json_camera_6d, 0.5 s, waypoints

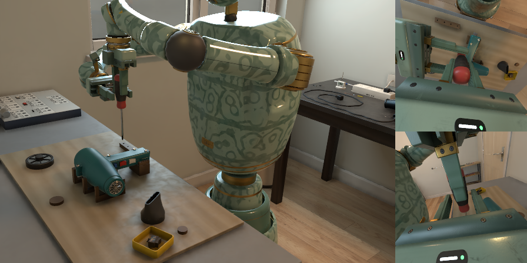R -225 -107 1162, 60 37 -71, -80 19 -57, 46. L -223 -123 1150, -4 93 37, 63 31 -71, 29. Base. Camera 586, 4 -93 -37
{"right": {"position": [-0.225, -0.107, 1.162], "rotation": [0.073, -0.911, -0.405, -0.799, 0.190, -0.571], "gripper": 0.046}, "left": {"position": [-0.223, -0.123, 1.150], "rotation": [0.779, -0.202, 0.593, 0.626, 0.313, -0.715], "gripper": 0.029}, "base": [0.000, 0.000, 0.000]}

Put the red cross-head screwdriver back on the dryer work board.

{"right": {"position": [-0.224, -0.107, 1.160], "rotation": [0.075, -0.911, -0.405, -0.799, 0.188, -0.571], "gripper": 0.006}, "left": {"position": [-0.223, -0.123, 1.150], "rotation": [0.779, -0.203, 0.593, 0.626, 0.313, -0.715], "gripper": 0.001}, "base": [0.000, 0.000, 0.000]}
